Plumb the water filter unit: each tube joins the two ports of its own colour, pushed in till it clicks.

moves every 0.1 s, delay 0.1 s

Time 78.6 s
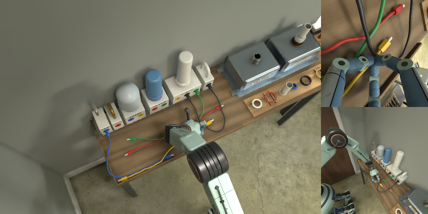C568 R548850364558574534576467444004t500489645i507505644m492504644e534732299

R507503505t500508496i490494494m511494494
R502505501
R500506499m509495495
R500507499t500505498i496498498m508495496
Rt500505498i494497497m509494495
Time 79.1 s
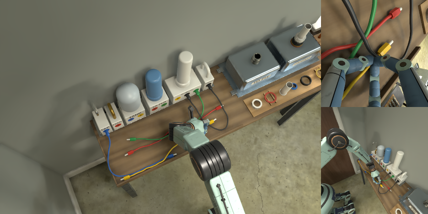C568 R550851366558574535576467444000t500492643i504502642m493505644e535733300

hold
hold
R501504498
R501498498
R499491498t500505498
R493488496t500504498i495497497m508495495
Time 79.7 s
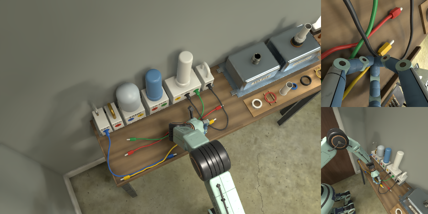C568 R550849365558574534576467444000t500492644i504502643m493505645e535732299

R485491494t500501500i499500500m504497498
R479494492t500500501i501500501m503498499
R476496491t500501500i499499500m504497498
R476496490t500503499i497498498m506495496
R477494490t500505498i495496497m508495496
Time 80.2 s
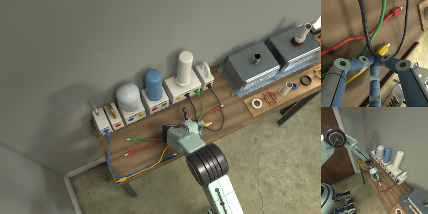C568 R541846361558574534576467444000t500491645i505503644m492505645e530730295

R478487491t500506497i493496496m509495495
R480482492t500501502i500500503m501500502
R488488495t500501502m501500502
R496496498t500502501i499500502m502499501
Rt500504500i499499500
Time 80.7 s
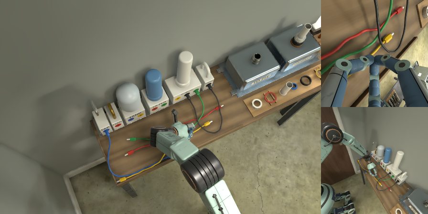C568 R531840357558574534576467444001t500491647i506504647m492504647e528727291

Rt500506497i494496496m507496496
Rt500505498i494496497m506497497
Rm506497497
hold
R502503501t500502498i497498498m504498498
R505507501500501500500t500497499i503501499m499501499
R507509502500502500500t500493499i507504499m494504499
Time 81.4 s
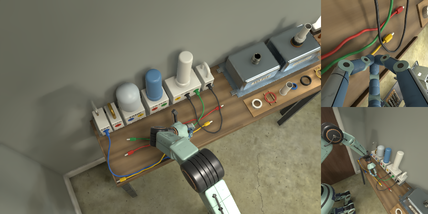C568 R533842358558574534575467443002t500490647i507504646m492504647e528728291

R507509502t500493500i508504500
R507509502500501500500
R506509502499501500500
R504511502499501500500i501501500
R503514501
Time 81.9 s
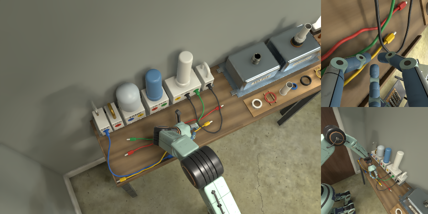C568 R536848359559574532574466442015t500484647i514508647m487508646e528731295

R506511503
R511505506
R515501508
R516501508t500499500
R516501509t500500501
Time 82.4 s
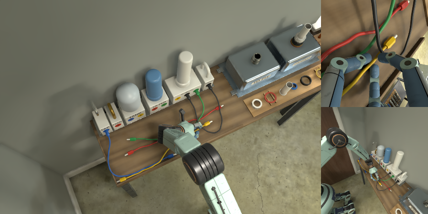C568 R542850362559574532574466442014t500485646i513508646m487508646e530733297

R516501509
R516501509i500499500
R516501509
R511501506t500498500
Rt500497500
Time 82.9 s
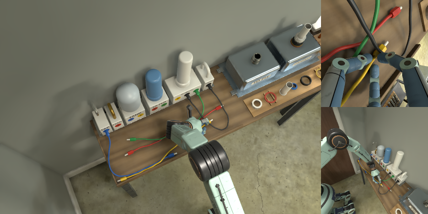C568 R550850366559574532574466442013t500487646i513507646m487508646e534733300

hold
Rt500497501i500501501
Rt500501501i498499500m502499500
R499502500t500503501i496498500m503498500
R499505500t500503501i496498500
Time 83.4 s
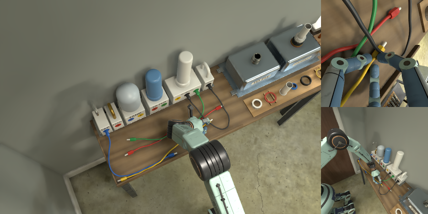C568 R550850366559574532574466442011t500487646i512507647m488507646e534733300

R500507499t500504500i500501500m504498500
R500509498t500504500i500500499m504498500
Rt500505500m504497500
Rt500499500i498498499m501498499
Rt500503498i492494496m506494496
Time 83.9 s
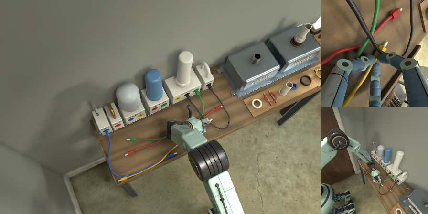C568 R549850366559574533574467442008t500491646i513509647m491507647e534734300

Rt500504498i491493496m507493496
R501504499t500505498
R501500499499500501500
R501495499
R501492499
R500493500t500506497i494496497m508494495
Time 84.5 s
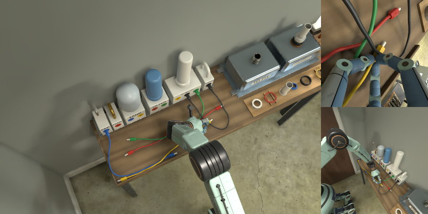C568 R549848366559574532574467442002t500491646i506504644m491506647e535732299

hold
Rt500505498i499499500m507495496
hold
hold
R493500497
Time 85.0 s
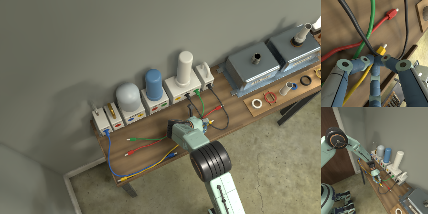C568 R549848366559574532574467442001t500492647i505504644m491507647e535731299

R484499494t500505497m507494496
R479499493
R479499493t500506497i498497498m509493495
R479497493t500508496i497496497m510492494
R480495493t500509496i496496497m511492493
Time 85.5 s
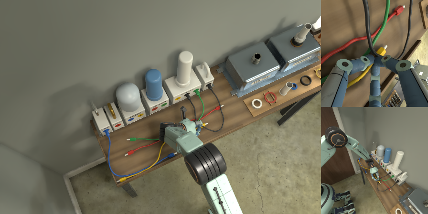C568 R539847362558574532574467442000t500492646i504504643m491507647e530732296

R480493494t500510495i495495496m512491492
R481491495t500506497i499498499m509493495
R487493496t500505498i500499501m507494496
hold
Ri500499500
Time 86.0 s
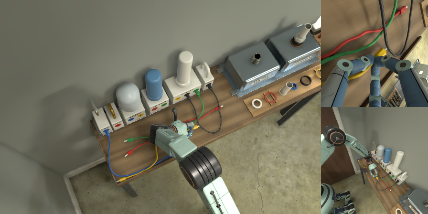C568 R531843360558574532574467442001t500492647i504504644m491507647e527730293

Ri499498499
Rt500506497
hold
R499494502
R496475508500500499500
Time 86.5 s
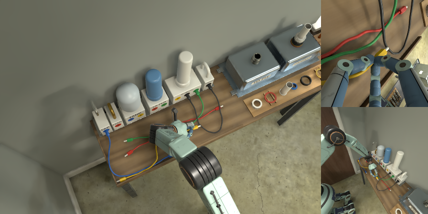C568 R531843360558574532574467442001t500492647i504504644m491507647e527730293

R493457512501500498500
R491450513502500496500
R490450513503500495500
R489451513503500494500t500507497i498498499m509493495
R488450511503499494500t500508496i496497498m510492494
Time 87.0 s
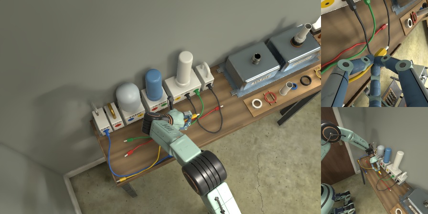C568 R526814368564568535571463441001t500492647i504504644m491507647e529723288

R488450510503499494500t500509495i495496497m511491493
R488451509503499494500t500510495i494495496m513490492
R486451507504499494500t500511494i493495495m514490491
R486451505504499494500t500512494i492494495m515489490
R485451504503498494500
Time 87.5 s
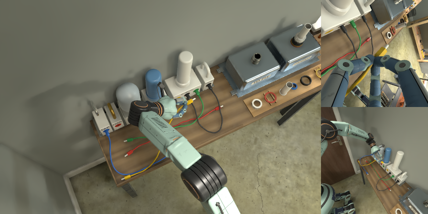C568 R519789371570560540569460440000t500492647i503503643m492507647e527720283

R483452502503497494500
R481452499504496494500
R479454494504494494500
R476458489505490494500
R477468484504487495500
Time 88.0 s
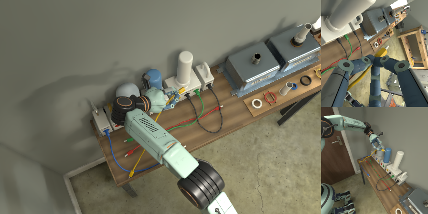C568 R507761369569548554572456446000t500493647i502503643m492507647e525717277

R481485482503484496500
R487503483502483498500
R492517486501482499500
R497526490500482500500
R502532493498482501500
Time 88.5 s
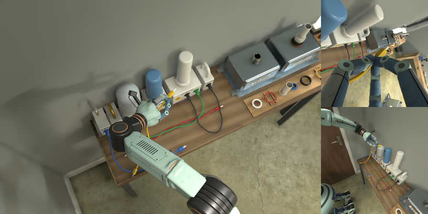C568 R501767362549544575585455472000t500493647i502503643m492507647e533706266

R505536496498482502500
R507539499498482502500
R509541502497482501500
R511542504497482501500
R513544506497482501500
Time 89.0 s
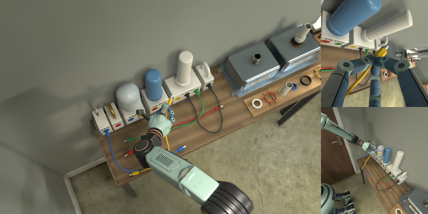C568 R504787363523547585590456500000t500493647i502503643m492507647e540702264

R515545509497482501500
R516545511496482501500
R517546513496482500500
R518546514497482500500
R518546516497482500500
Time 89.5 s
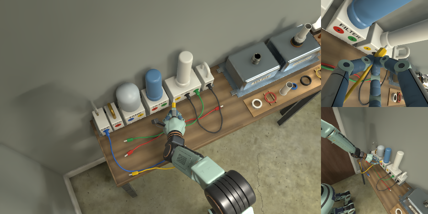C568 R513815370490553584583458536000t500493647i502503643m492507647e542707275

R518545518497482500500
R518543519497482499500
R518541519498483499500
R516537517499485500500
R512528513499488500500
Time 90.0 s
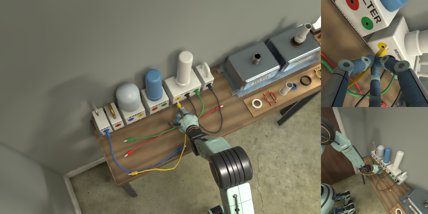C568 R522838379467557575568459561000t500493647i502503643m492507647e548721295

R506515507t500511494i495496496m513490491
R501504502500498500500t500508496i498497498m511492494
Rt500506497i501499500m507494496
hold
hold
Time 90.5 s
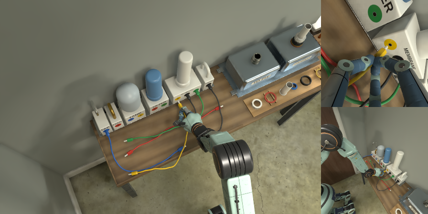C568 R523840381464557574566459563000t500492647i504503644m492507648e550725299

hold
R501499502
R501498505
R500499506501500500500
R498500506
R497500506
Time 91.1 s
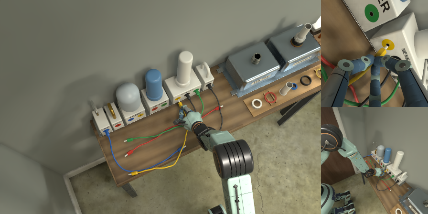C568 R523840383464557574566459563000t500492647i504503644m492507648e550725299

R497500506
hold
hold
R499499501t500508496i498497498m509493494
Rt500509496i496497498m511492494
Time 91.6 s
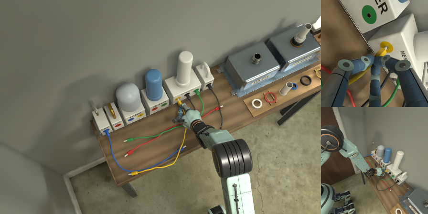C568 R522840384464557574566459563000t500492647i504503644m492507648e550726300

Rt500510495i495496497m512491492
R500500501501500501500t500511494i493495496m514490491
R500500501505500503500t500512493i492494495m515489490
R500500502509500505500
R501501502511500505500
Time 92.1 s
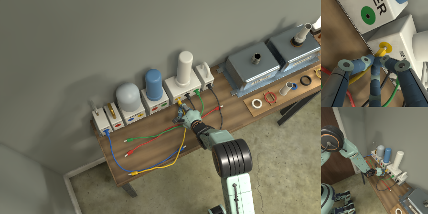C568 R522839384462550578567457560000t500492647i502502643m492506647e550728301

R501501503511500505500
R498500506508500503500
R495499510
R494499512501500501500
R494499513
